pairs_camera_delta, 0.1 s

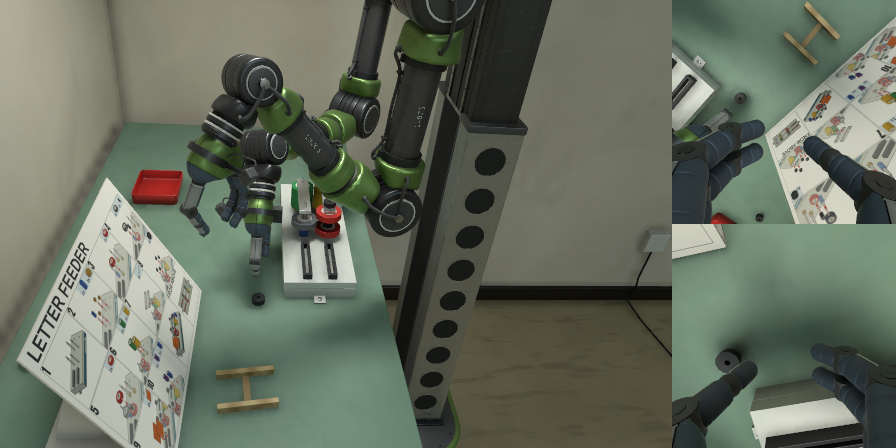R -161 74 1151, -9 82 57, 0 -57 82, 47, tips 0 -32 146, 12 31 147, -12 32 146. L -194 -4 907, -9 83 55, -68 35 -64, 34, tips 0 26 146, 12 -25 146, -12 -25 147. Base. Camera 773, 9 -83 -55

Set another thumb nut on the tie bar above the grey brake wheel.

R: position x=+5 y=+43 z=-36 rotation rx=+0.4 ry=-6.8 rz=-5.0 grip=-1 thumb thumb_x=+0 thumb_y=-1 thumb_z=+0 index index_x=+0 index_y=+1 index_z=+0 middle middle_x=+0 middle_y=+0 middle_z=+0 | L: position x=+0 y=+0 z=+0 grip=-1 thumb thumb_x=+0 thumb_y=+0 thumb_z=+0 index index_x=+0 index_y=+0 index_z=+0 middle middle_x=+0 middle_y=+0 middle_z=+0 | base forward=+0 left=+0 turn_left=+0.0
